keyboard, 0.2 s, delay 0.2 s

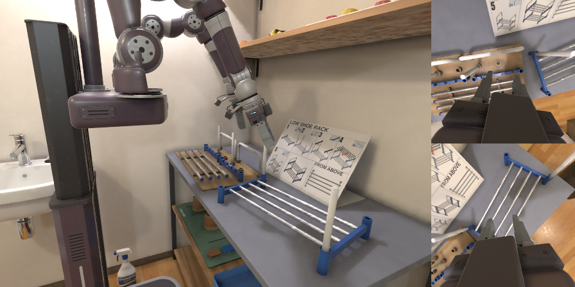R 175 182 723, 45 89 -10, -26 2 -97, 42. L 126 200 1084, 25 97 -3, 2 -3 -100, 45. Base. Camera 446, 0 26 97, 100 -2 0

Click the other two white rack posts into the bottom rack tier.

R> a13 f2 w46 q6 L> a13 w29 q6
